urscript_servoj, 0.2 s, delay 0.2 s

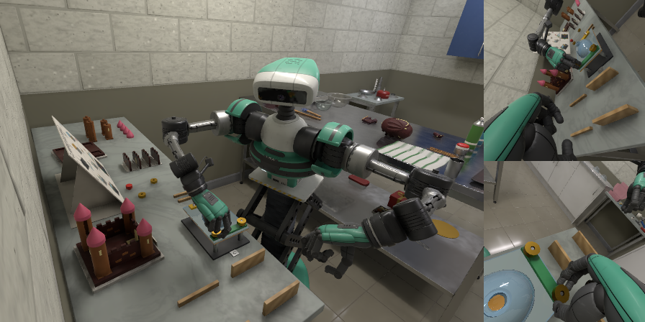R joints 98 25 -85 85 113 -67 -44, 493 46 91, 0 -2 -100, -17 99 -2, 23, tips 15 29 124, 24 67 125, 6 67 125, -10 41 63, -21 39 57. L joints 101 82 -78 88 133 -74 -88, 519 366 187, 39 -13 -91, -4 99 -16, 16, tips 17 -26 107, 17 -69 108, 6 -44 74, -10 -40 66, -21 -39 60. Torso joints 206. Base. Camera 987 482 658, -72 -53 -45, -61 79 7
servoj([1.7148, 0.4429, -1.4895, 1.4876, 1.9676, -1.1642, -0.7728]) # right
rq_move(195) # right
set_thumb([0.015, 0.029, 0.124]) # right
set_index([0.024, 0.067, 0.125]) # right
set_middle([0.006, 0.067, 0.125]) # right
set_ring([-0.010, 0.041, 0.063]) # right
set_little([-0.021, 0.039, 0.057]) # right
servoj([1.7686, 1.4230, -1.3684, 1.5435, 2.3147, -1.2979, -1.5278]) # left
rq_move(214) # left
set_thumb([0.017, -0.026, 0.107]) # left
set_index([0.017, -0.069, 0.108]) # left
set_middle([0.006, -0.044, 0.074]) # left
set_ring([-0.010, -0.040, 0.066]) # left
set_little([-0.021, -0.039, 0.060]) # left
set_torso([0.206])
set_base([0.000, 0.000, 0.0000])

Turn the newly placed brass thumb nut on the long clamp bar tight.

servoj([1.8966, 0.5587, -1.6918, 1.8328, 1.4716, -0.8955, 0.3688]) # right
rq_move(235) # right
set_thumb([0.016, 0.042, 0.119]) # right
set_index([0.023, 0.059, 0.124]) # right
set_middle([0.006, 0.059, 0.122]) # right
set_ring([-0.010, 0.041, 0.059]) # right
set_little([-0.021, 0.039, 0.053]) # right
servoj([1.7719, 1.4234, -1.3661, 1.5458, 2.3127, -1.2996, -1.5237]) # left
set_thumb([0.017, -0.025, 0.107]) # left
set_little([-0.021, -0.039, 0.059]) # left
set_torso([0.205])
